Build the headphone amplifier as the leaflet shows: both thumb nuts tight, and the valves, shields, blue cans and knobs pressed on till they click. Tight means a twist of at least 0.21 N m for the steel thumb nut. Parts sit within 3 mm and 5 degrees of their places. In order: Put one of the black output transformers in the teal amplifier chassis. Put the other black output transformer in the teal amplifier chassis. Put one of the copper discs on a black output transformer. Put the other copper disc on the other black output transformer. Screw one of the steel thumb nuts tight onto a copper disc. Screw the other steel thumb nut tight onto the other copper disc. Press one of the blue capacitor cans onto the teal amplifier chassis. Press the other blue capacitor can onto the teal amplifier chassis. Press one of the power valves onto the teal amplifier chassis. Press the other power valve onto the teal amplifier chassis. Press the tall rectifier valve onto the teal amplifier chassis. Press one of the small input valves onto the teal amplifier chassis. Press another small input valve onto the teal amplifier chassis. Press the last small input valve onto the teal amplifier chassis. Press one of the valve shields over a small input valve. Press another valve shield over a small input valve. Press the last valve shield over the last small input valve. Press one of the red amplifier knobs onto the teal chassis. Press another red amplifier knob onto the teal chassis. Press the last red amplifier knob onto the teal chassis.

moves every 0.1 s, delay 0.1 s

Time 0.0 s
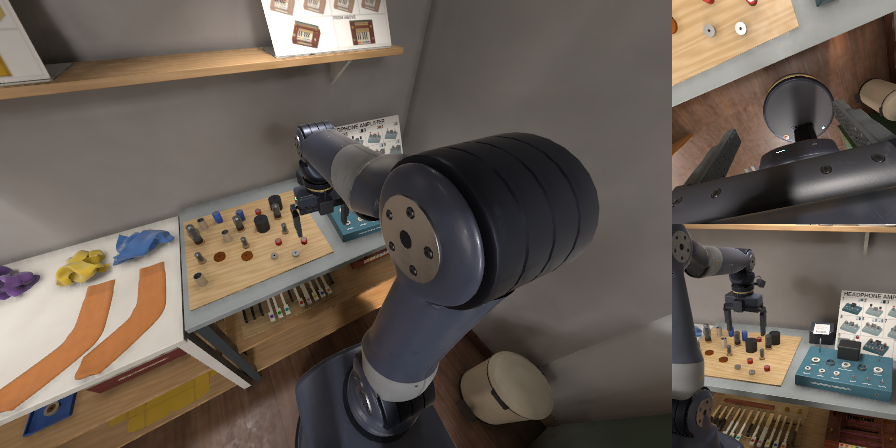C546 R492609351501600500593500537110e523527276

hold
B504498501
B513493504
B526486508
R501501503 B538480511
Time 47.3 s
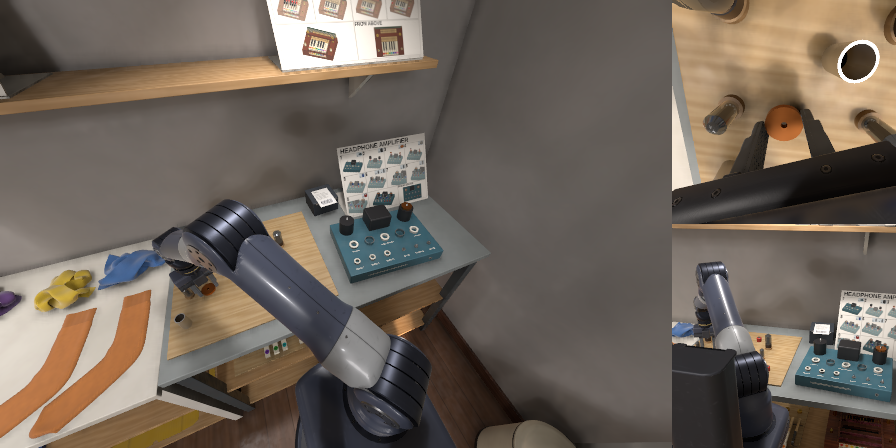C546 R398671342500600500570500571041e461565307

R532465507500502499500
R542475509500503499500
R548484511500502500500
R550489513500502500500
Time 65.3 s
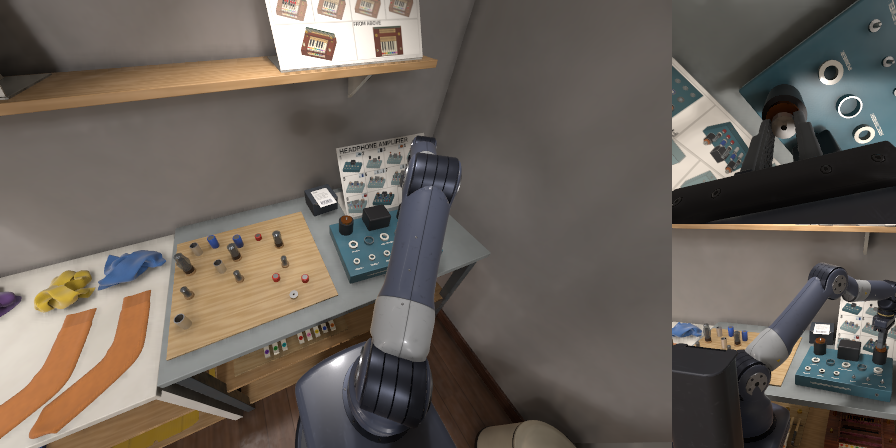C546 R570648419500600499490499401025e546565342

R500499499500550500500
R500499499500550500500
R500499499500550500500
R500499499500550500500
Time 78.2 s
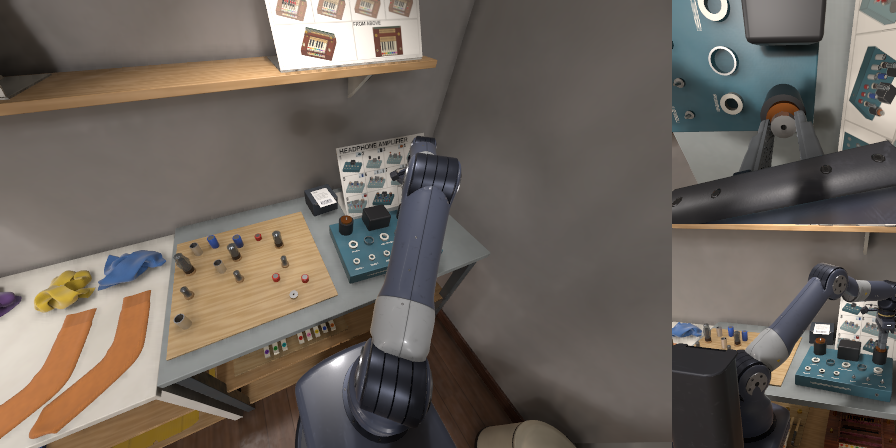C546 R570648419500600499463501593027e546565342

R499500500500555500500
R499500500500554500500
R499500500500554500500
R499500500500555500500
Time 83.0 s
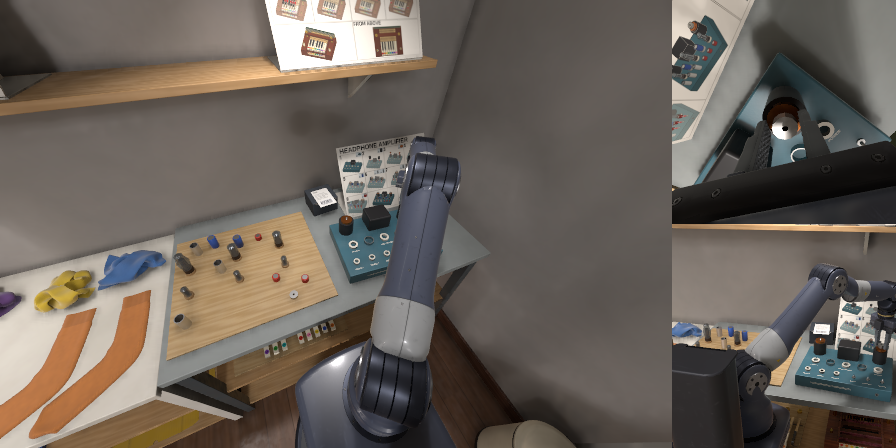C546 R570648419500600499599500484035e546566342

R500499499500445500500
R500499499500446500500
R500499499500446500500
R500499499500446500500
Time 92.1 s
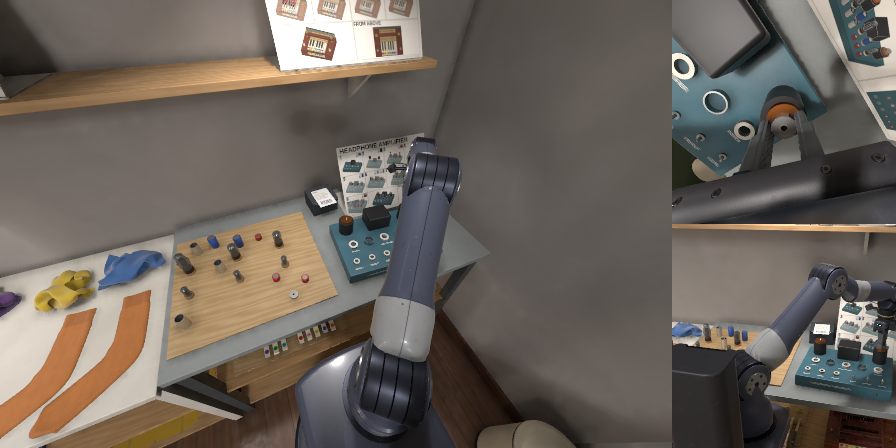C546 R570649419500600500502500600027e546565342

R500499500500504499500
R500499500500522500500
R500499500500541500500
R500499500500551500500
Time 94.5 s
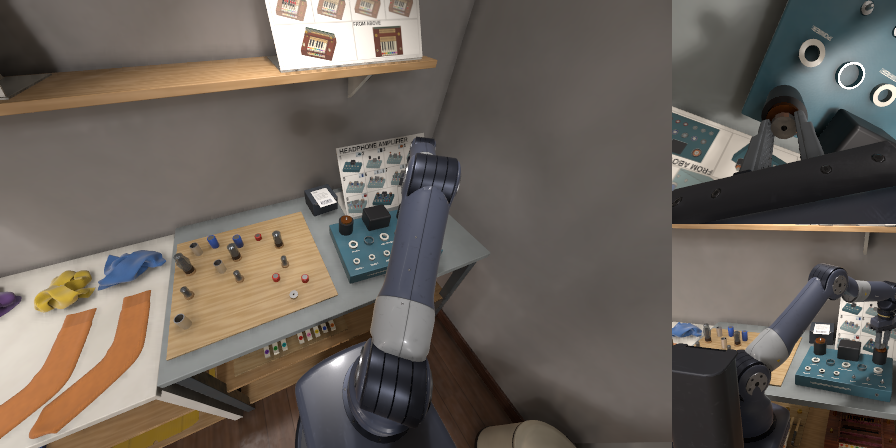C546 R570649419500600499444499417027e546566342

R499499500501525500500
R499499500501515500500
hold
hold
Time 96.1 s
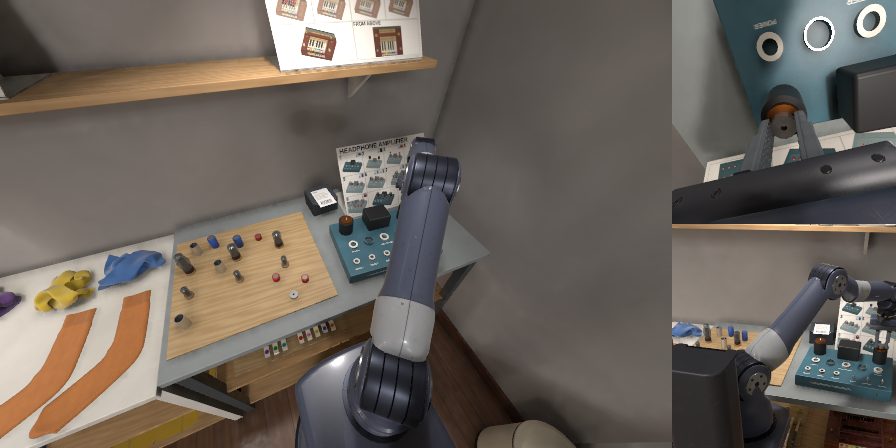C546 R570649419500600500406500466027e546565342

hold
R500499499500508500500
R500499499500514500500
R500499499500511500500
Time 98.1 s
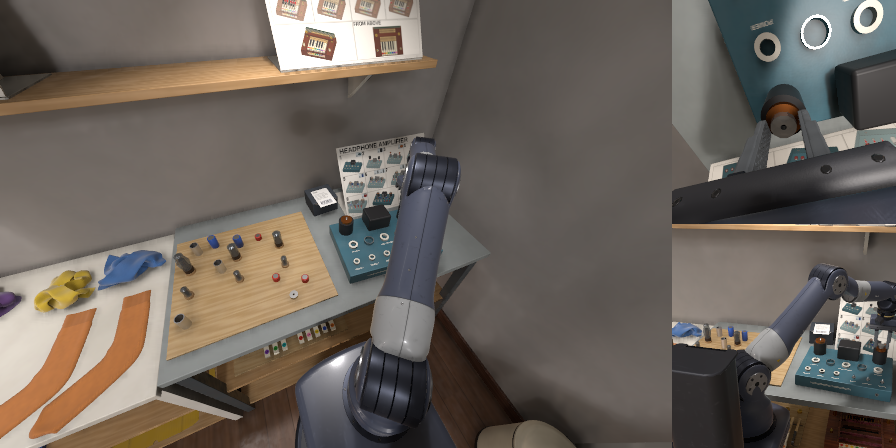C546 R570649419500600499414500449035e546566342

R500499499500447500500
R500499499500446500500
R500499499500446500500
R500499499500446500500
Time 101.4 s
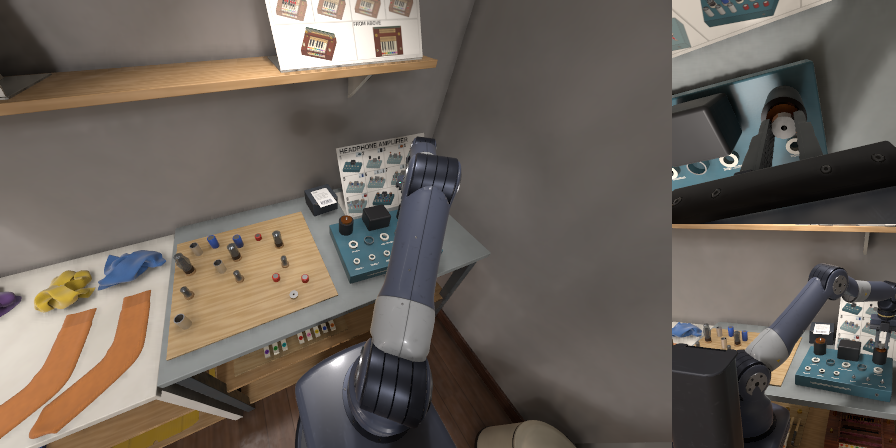C546 R570649419500600499594500534026e546566342

R500499499500502500513
hold
hold
hold
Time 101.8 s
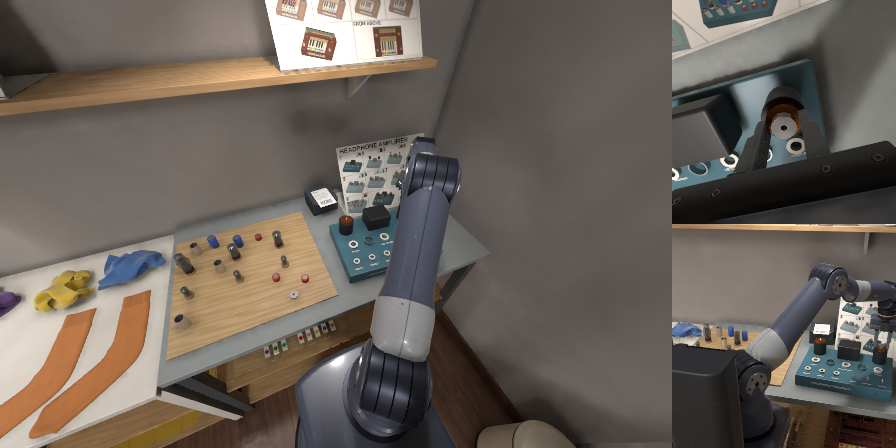C546 R570649419500600499595500532039e546566342

R500498499
R499489498
R496479496500500500507
R484475487501499500500
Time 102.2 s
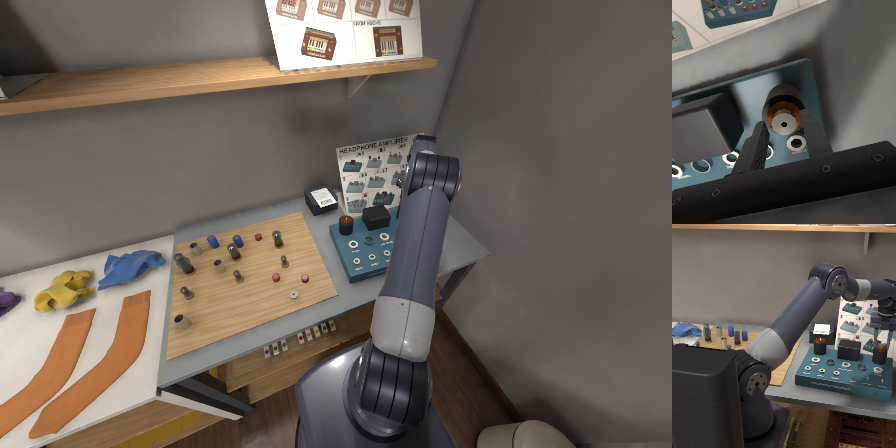C546 R570646419500600499595500532039e546565342

R471479477500498500500
R462490470500497500500
R458502466500496500500
R457508465500496500500
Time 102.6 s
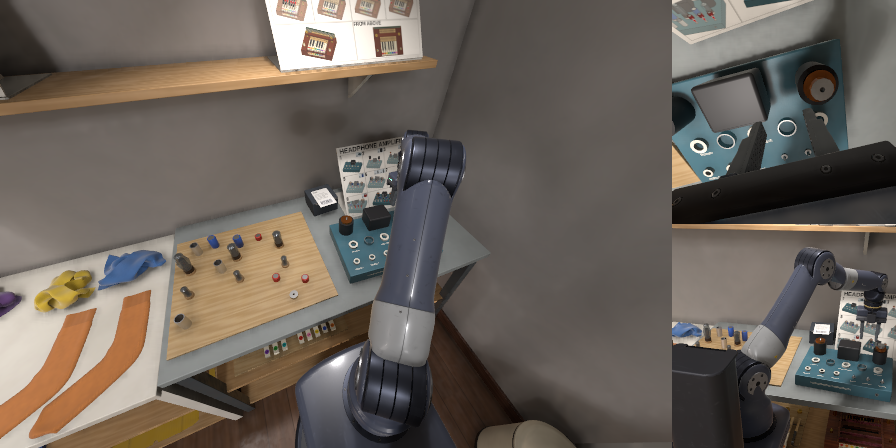C546 R555640407500600500593500536046e538550330

R457509466500496500500
R457510466500496500500
R457511465500496500500
R458511466500497500500
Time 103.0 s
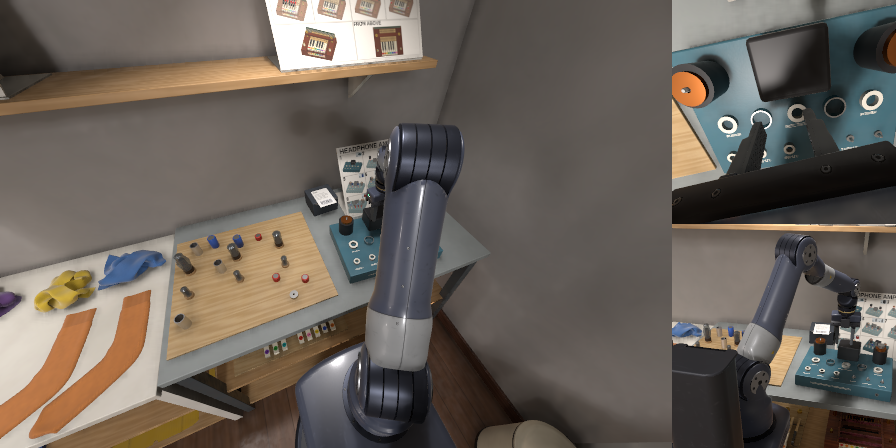C546 R536645392501600500591499542046e529541320

R458511466499497501500
R458511466499496501500
R457510466500496500500
R456510465500496500500
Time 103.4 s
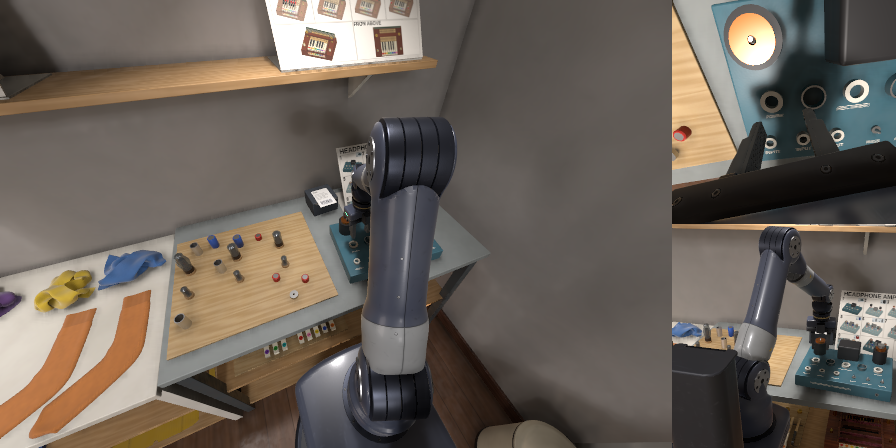C546 R519649379501600500589499546046e523538315

R457511466500496501500
R458511466499496501500
R457511466499496501500
R457511466500496501500
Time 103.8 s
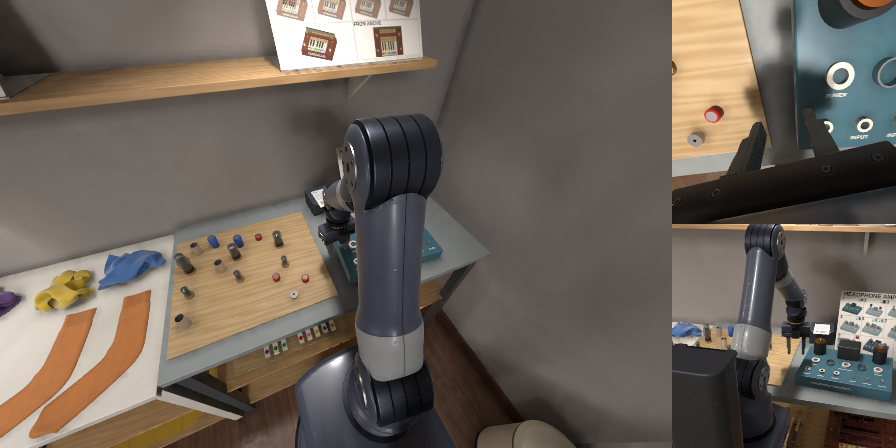C546 R498655363501600500586499552046e514535307

R457511466500496500500
R458511466500497500500
R458511466499497501500
R459511468499496501500
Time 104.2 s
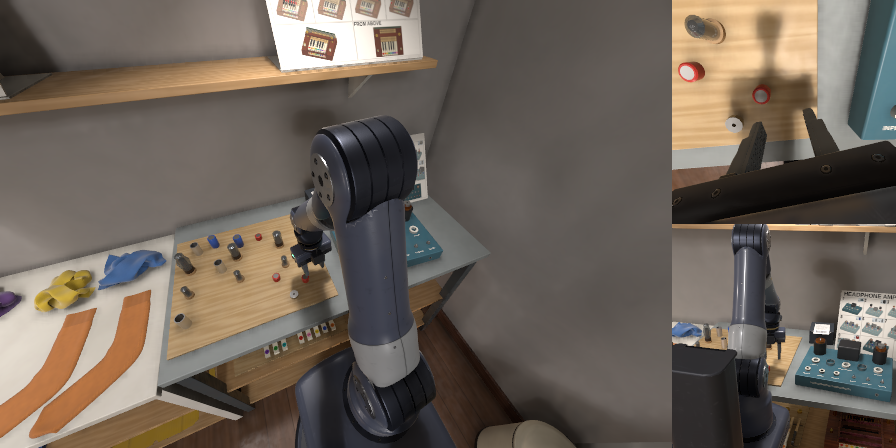C546 R479660348501600500583499556046e505535303

R463512471500496501500
R474515479
R486515488499499501500
R495509496
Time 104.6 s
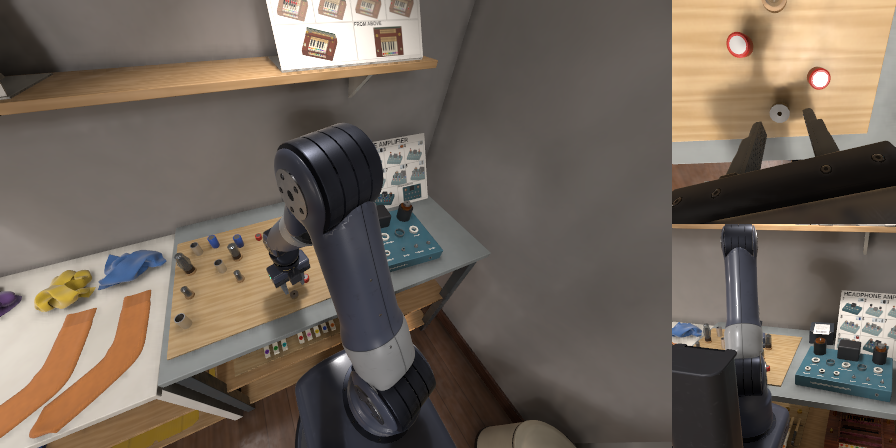C546 R467666339501600500580499559046e497537303

R499503500
hold
hold
hold
hold
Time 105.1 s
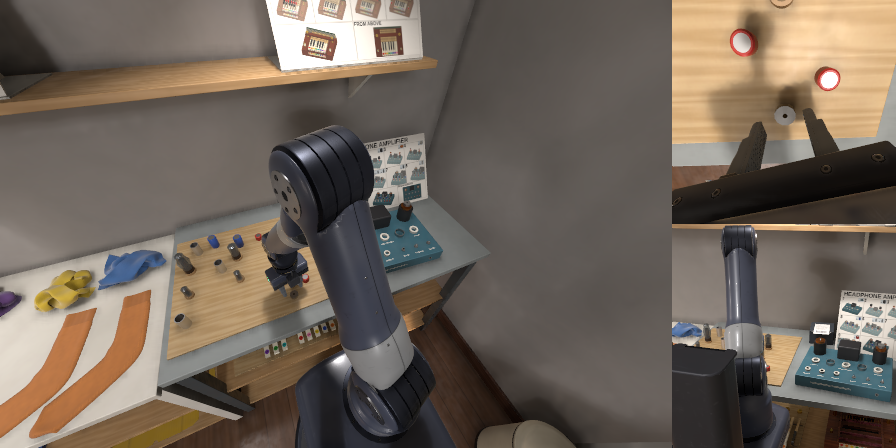C546 R467667339500600500580500559046e497537304

hold
R502500501
hold
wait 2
R501507498
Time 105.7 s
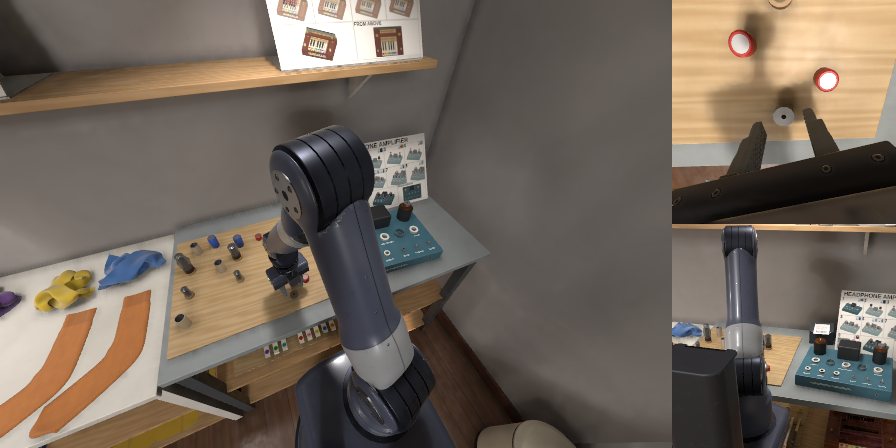C546 R467667339500600500580500559046e497538304

R502515497
R502518498
R501516499
R500511499
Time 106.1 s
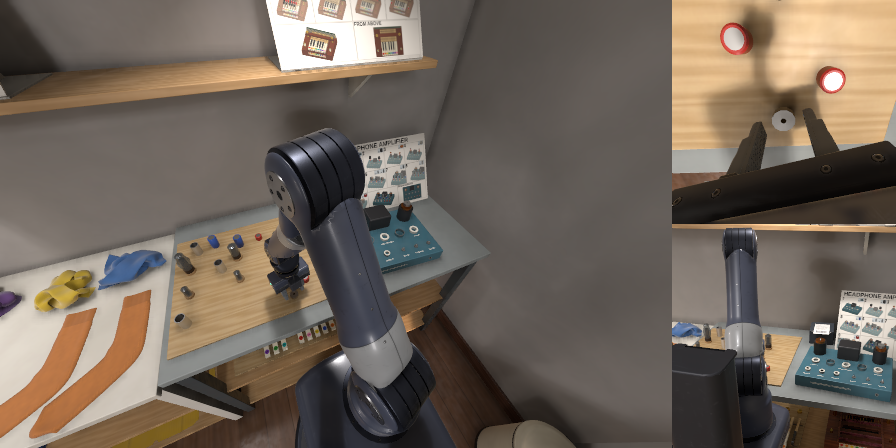C546 R467673338500600499580500559046e493541308

R501506499
R501502500
hold
hold
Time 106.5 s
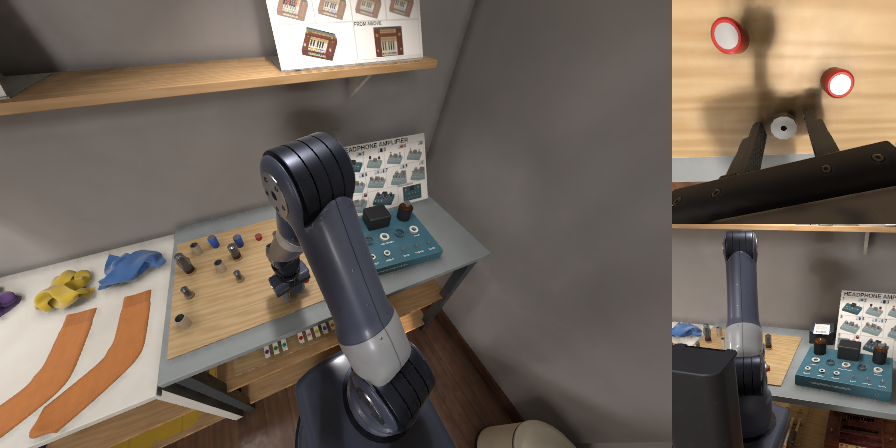C546 R467676338500600500580500559046e492542309

R501499500500500500470
hold
hold
hold
hold
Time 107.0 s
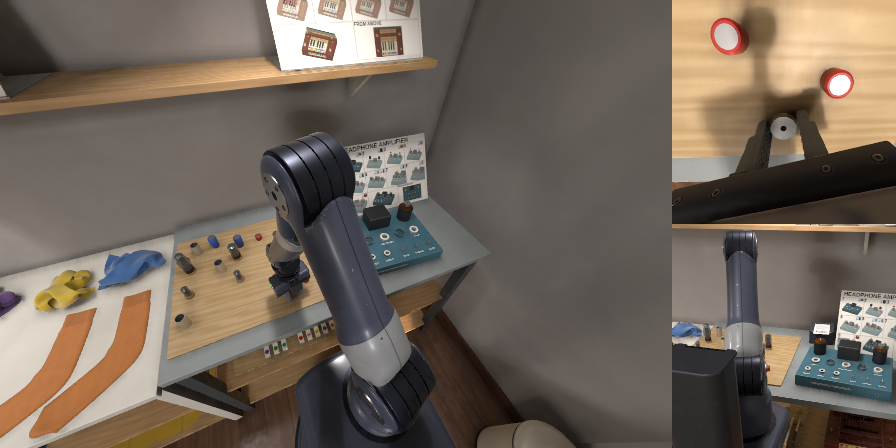C546 R467676338500600500580500559026e492542309

hold
hold
hold
R501490500
R503479503
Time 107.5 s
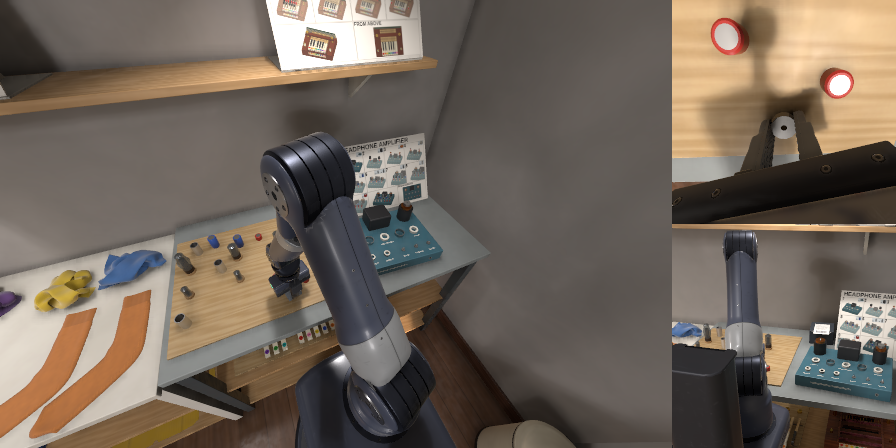C546 R468675338500600499580500559025e492542309

R510471513
R519469525500501500500
R525473535
R528477540501502500500
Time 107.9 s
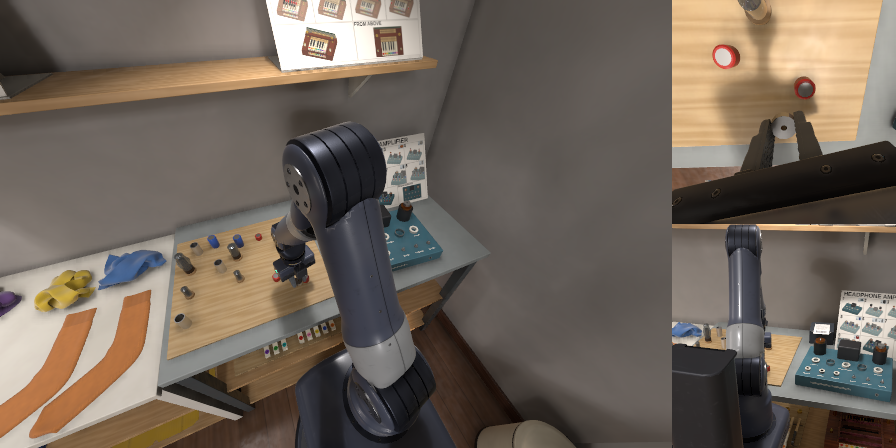C546 R474662348500600499581501559025e502536305

R530480542
R530480541500502499500
R530480541
R530480542
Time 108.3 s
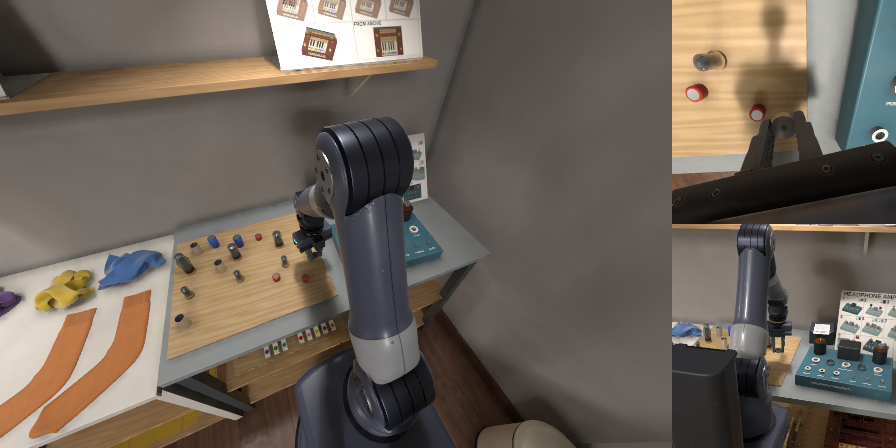C546 R487653366500600499583500557025e510536309

R530480542501502500500
R530480542
R530481541500502499500
R529482541500502499500
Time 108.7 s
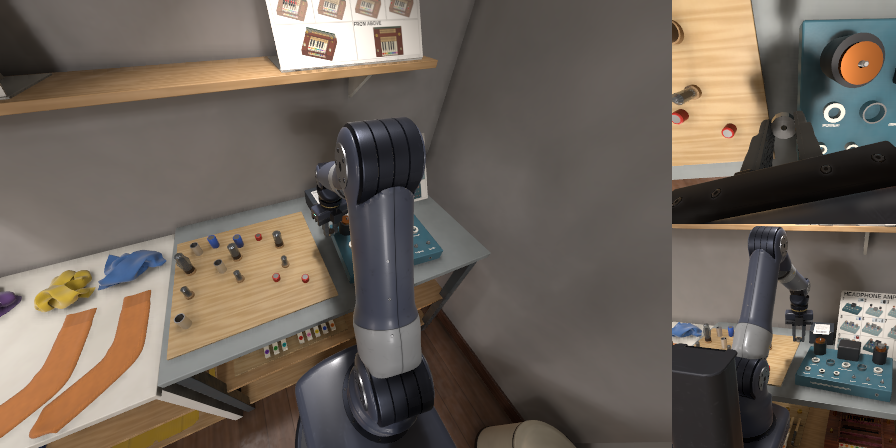C546 R500645385500600499584500554025e515539316

R528486540
R527492537501501500500
R518504525
R509512512
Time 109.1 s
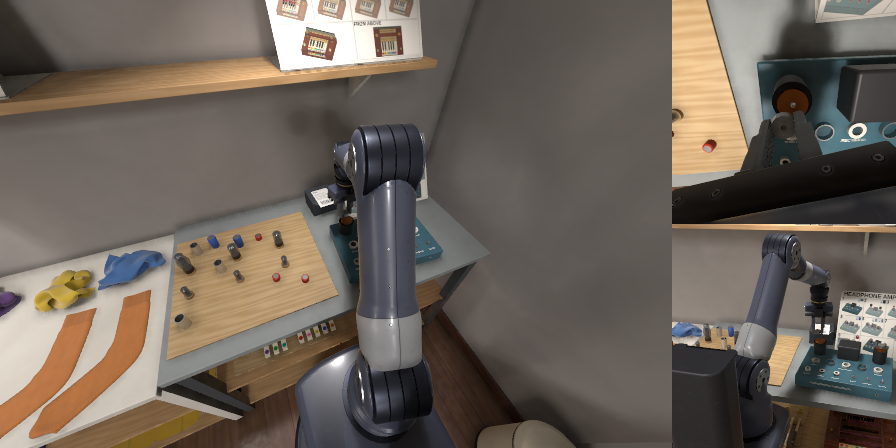C546 R510642400500600499585500553025e518545325

R503509503
hold
hold
R500499499500501500500
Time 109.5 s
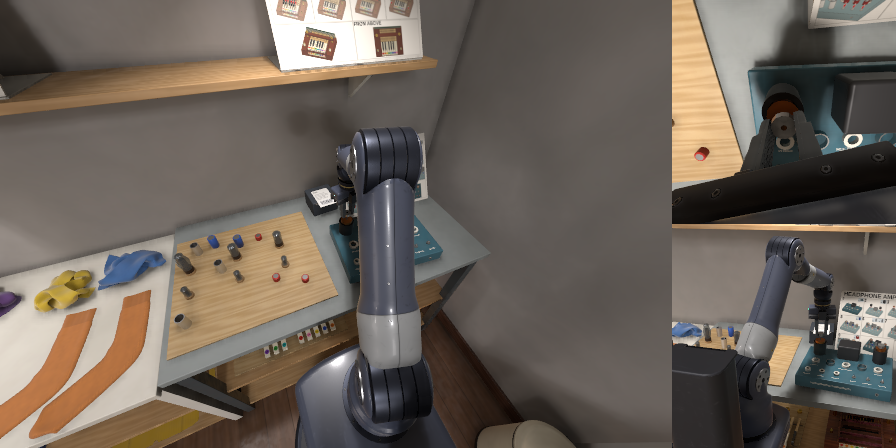C546 R511644401500600500585500553025e519546327

hold
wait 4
R500499498
hold
hold
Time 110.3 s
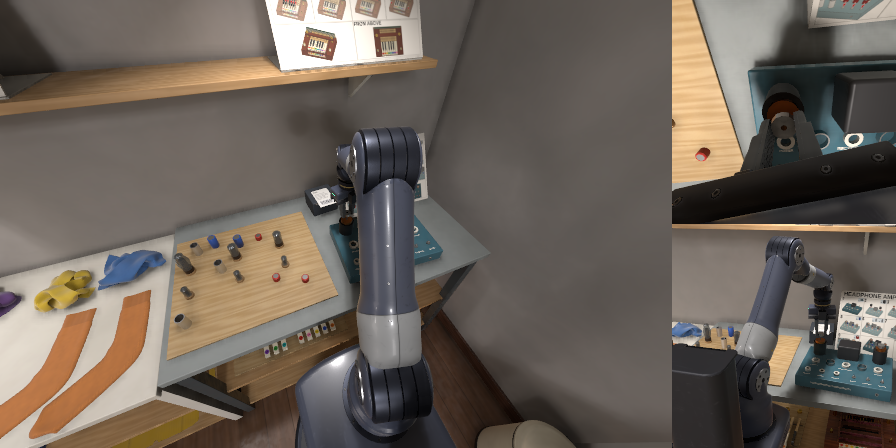C546 R511644401500600500585500552025e519546326

hold
R500501499
R501503499
R501505499
R501505499
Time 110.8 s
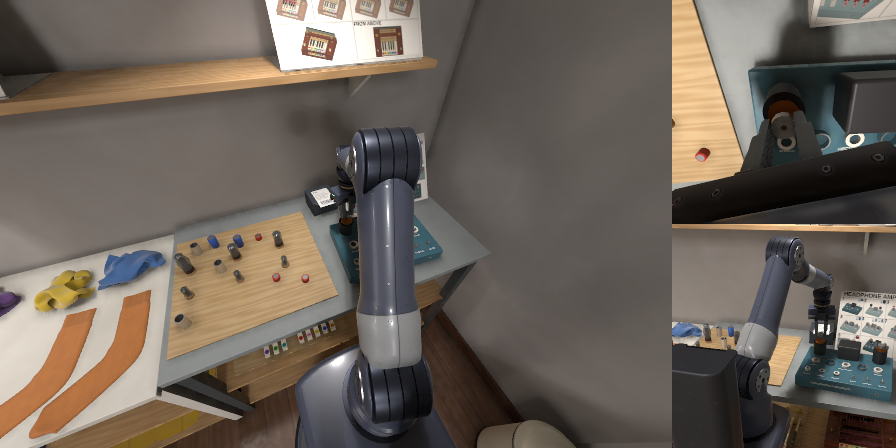C546 R511646401500600500585500552025e519546327

R500505499
R500505499
R500505499
R500499499
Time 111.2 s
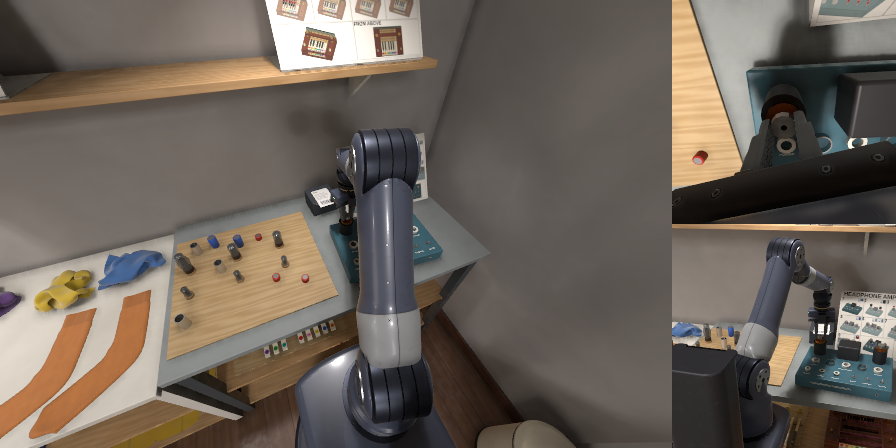C546 R511648401500600500585500552025e518547328

hold
hold
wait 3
R500499499500523500500
R500499499500546500500
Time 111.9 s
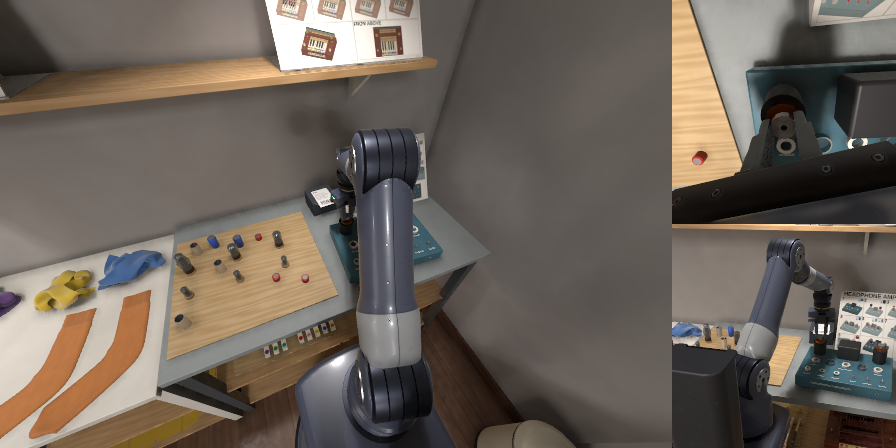C546 R511648400501600500592500540025e518547328

R500499499500553500500
R500499499500554500500
R500499499500555501500
R500499499500555501500
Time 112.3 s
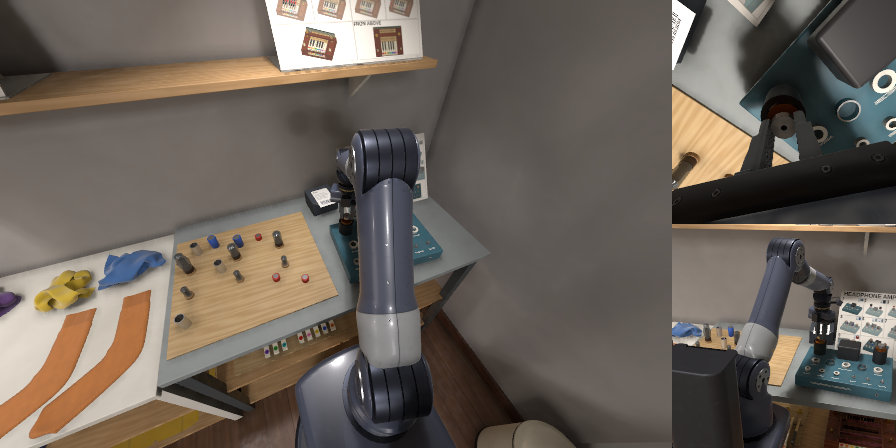C546 R511648400500600500592500461025e518547328

R500499499500555500500
R500499499500555500500
R500499499500555500500
R500499499500554500500
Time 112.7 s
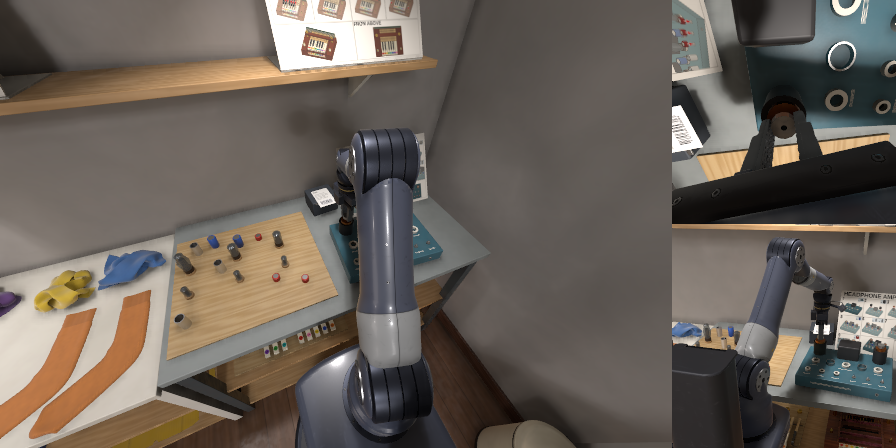C546 R511648400500600499543499410025e518547328

R500499499501554500500
R500499499501554500500
R500499499500555501500
R500499499500555501500
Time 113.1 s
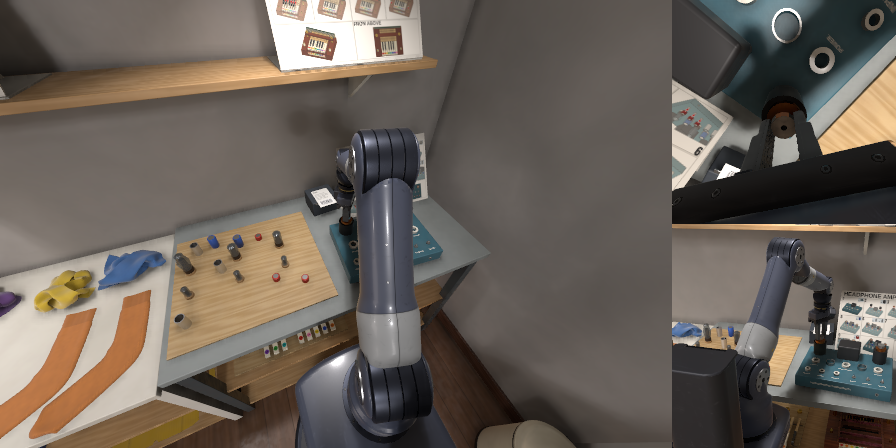C546 R511648400500600499453500412025e518547328

R500499499500554500500
R500499499500551500500
R500499499500532500500
R500499499500512500500
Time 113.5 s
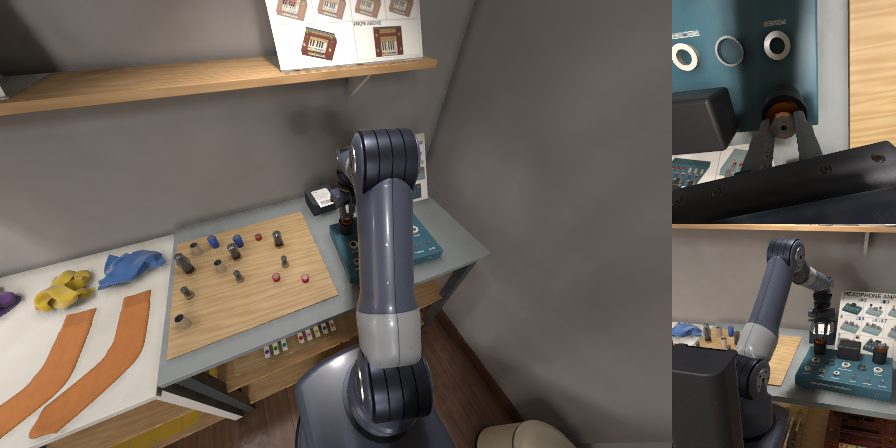C546 R511648401500600500409500459025e518547328

hold
hold
R500499499500500500510
hold
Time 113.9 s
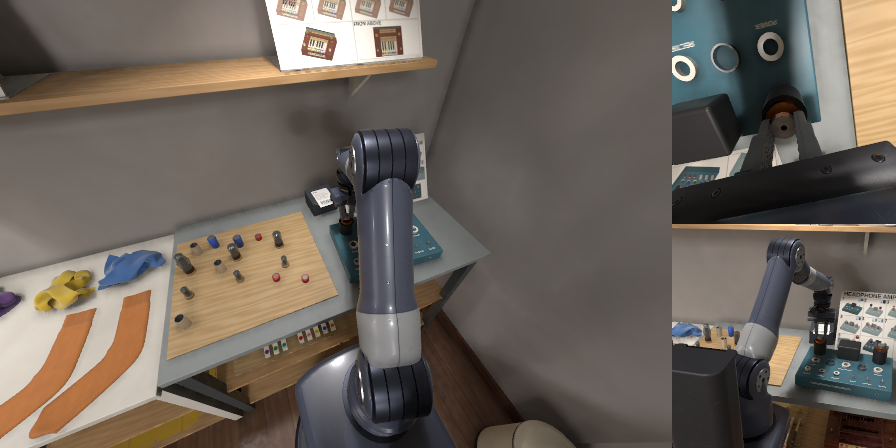C546 R511648401500600499407500463031e518547328

hold
hold
R501500499500496500500
R501500499500477500500
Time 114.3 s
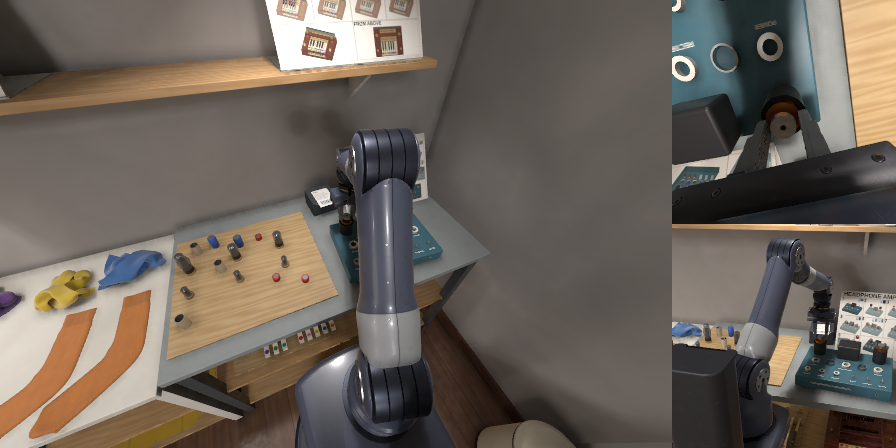C546 R511648401500600499408500461035e518547328

R501499499500457500500
R500499499500448500500
R500499499500446500500
R500500499500445500500
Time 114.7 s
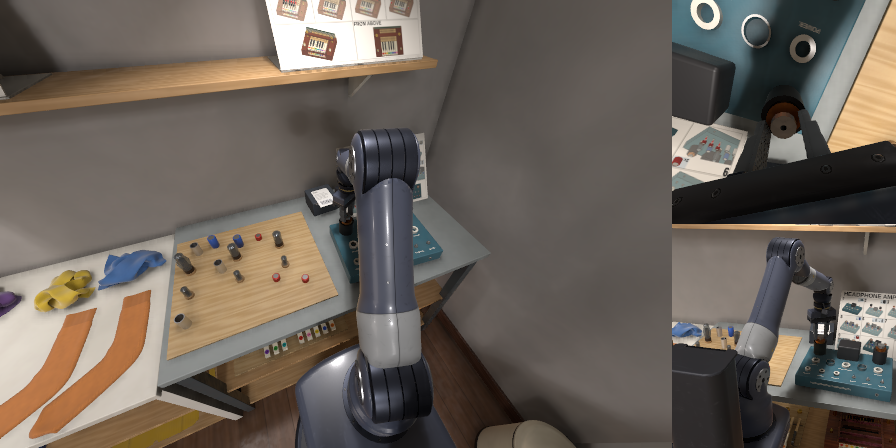C546 R511648400501600499457500410035e518547328

R501500499500445500500
R501499499500445500500
R501499500500446500500
R500499500500446500500
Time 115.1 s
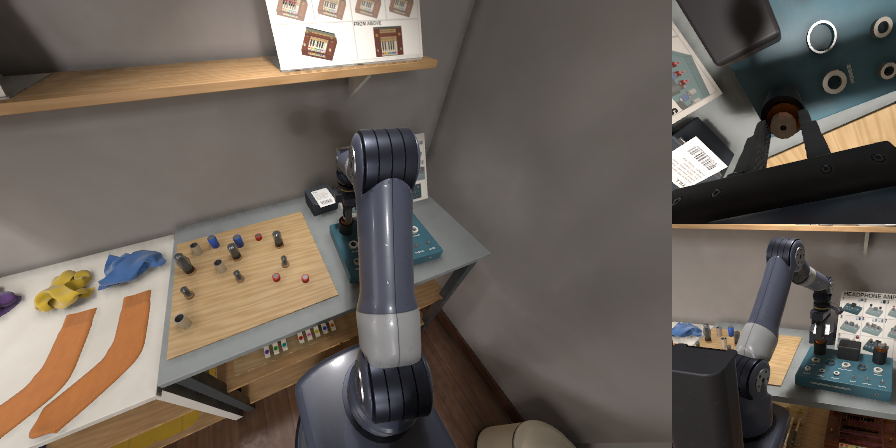C546 R511648401501600500537499407035e518547328

R500499499500446500500
R500499499500446500500
R501500499500446500500
R501500499500446500500
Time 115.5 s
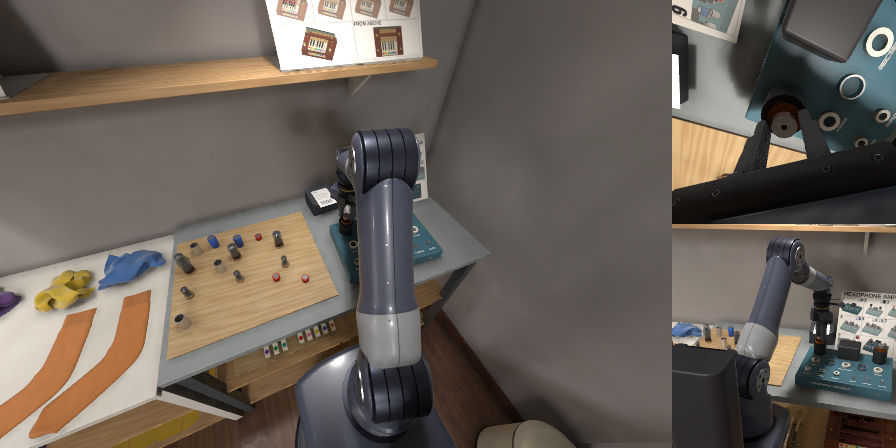C546 R511648401501600500593499464035e518547328

R501499499500446500500
R500499500500446500500
R500499500500446500500
R500499499500445500500
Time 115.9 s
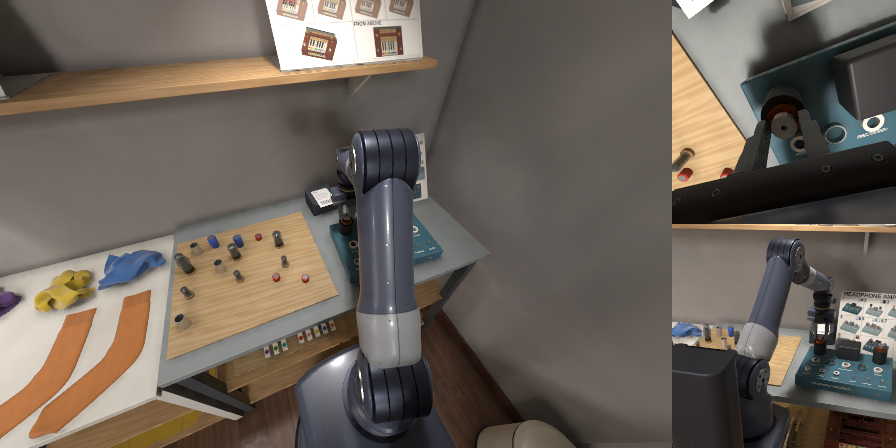C546 R511648401500600500590500544035e519547328

R500499499500446500500
R501500499500446500500
R501500499500446500500
R500499499500446500500
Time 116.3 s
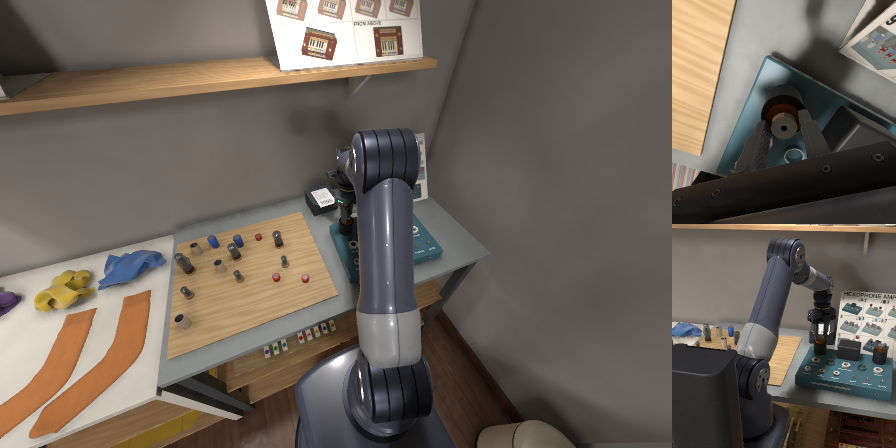C546 R511648401500600499528501596035e519547328

R500499499501446500500
R500500499501446500500
R501499499500447499500
R501499500500446499500
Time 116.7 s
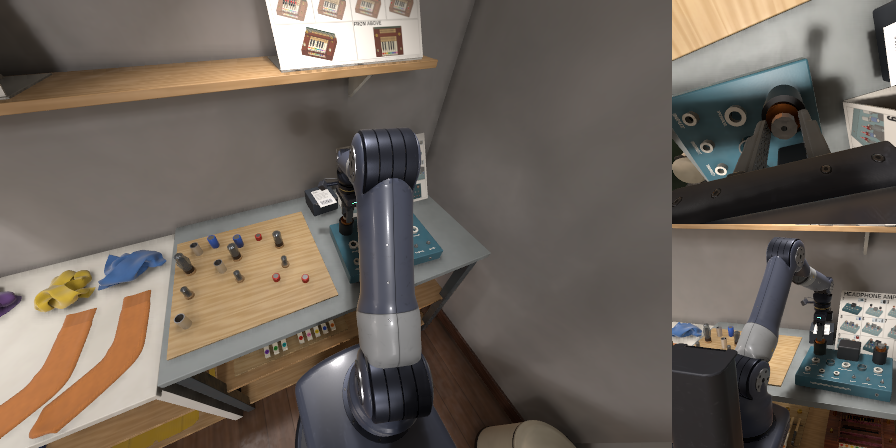C546 R511648400500600500450501586035e519547328

R500499500500445500500
R500500499500445500500
R500500499500450500500
R501499499500469500500
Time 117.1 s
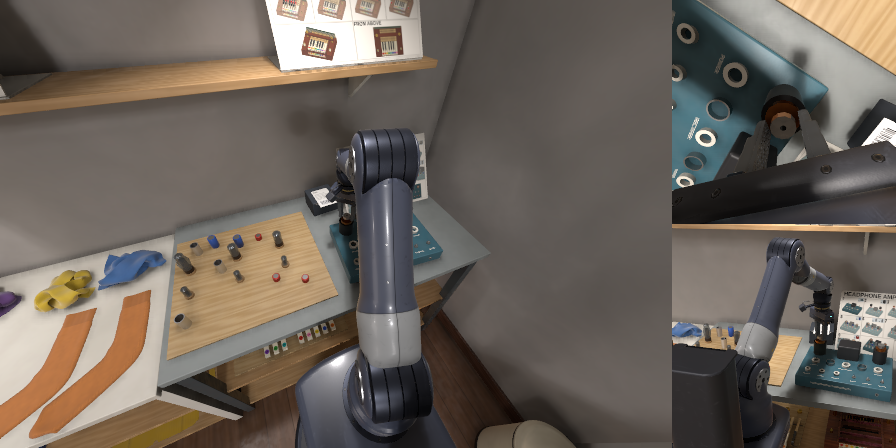C546 R511648401501600499403501523035e518547328

R501499499
hold
R500499499501500500482
hold
